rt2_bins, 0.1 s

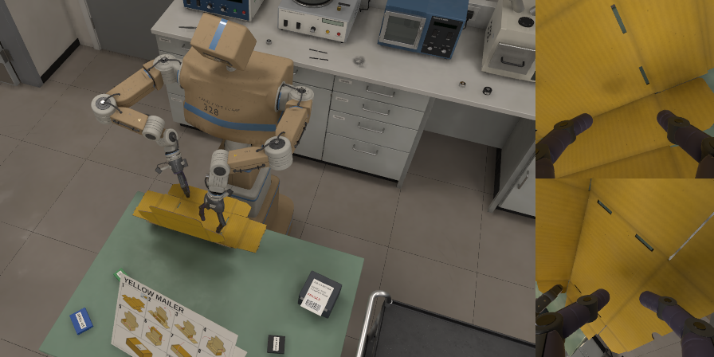R 367 -77 922, 42 46 -78, -70 -38 -60, 30, tips 0 -24 146, 0 23 147. L 481 74 933, 26 -10 -96, 40 92 1, 66, tips 0 41 146, 0 -41 147. Base. Camera 1348 584 2506, -58 -19 -79, -32 95 1

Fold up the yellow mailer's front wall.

0 114 132 122 125 121 140 194 128 128 128 128 128 128 127 124 128 128 129 125 121 128 128 128 128 128 128 128 128 128
